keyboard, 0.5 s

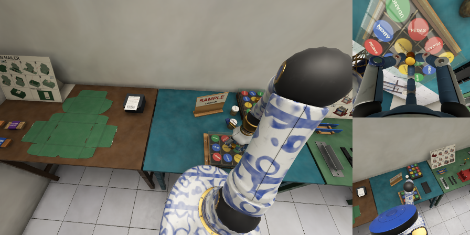R 297 693 322, -3 100 0, 99 3 15, 23, tips 0 -22 145, 16 8 144, -16 9 144. Base. Camera 795, 0 81 58, 100 0 0

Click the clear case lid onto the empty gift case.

> r5 z26 thumb 0 -10 1 index 12 7 2 middle -11 7 2
